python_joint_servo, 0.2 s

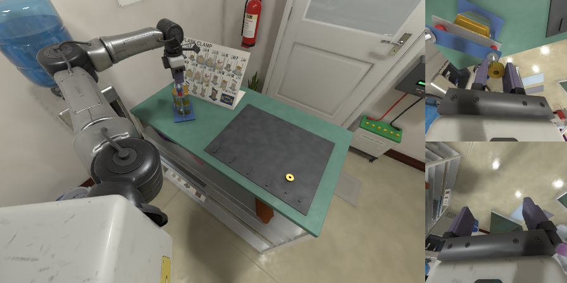R joints 100 62 -90 109 98 -97 47, 479 -335 299, 0 0 -100, 0 -100 0, 94. L joints 81 127 -82 94 -84 90 164, 102 751 256, 0 0 -100, 28 -96 0, 30. Torso joints 413. Base. Head 83 53. Camera 169 74 674, 7 60 -80, 99 -12 0
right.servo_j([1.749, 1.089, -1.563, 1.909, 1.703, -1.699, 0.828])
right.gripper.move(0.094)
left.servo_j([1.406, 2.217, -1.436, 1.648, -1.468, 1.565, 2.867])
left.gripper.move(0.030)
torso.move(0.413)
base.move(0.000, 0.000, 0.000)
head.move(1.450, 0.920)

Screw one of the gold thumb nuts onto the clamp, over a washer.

left.servo_j([1.404, 2.218, -1.451, 1.631, -1.471, 1.549, 2.907])
left.gripper.move(0.000)
head.move(1.448, 0.920)
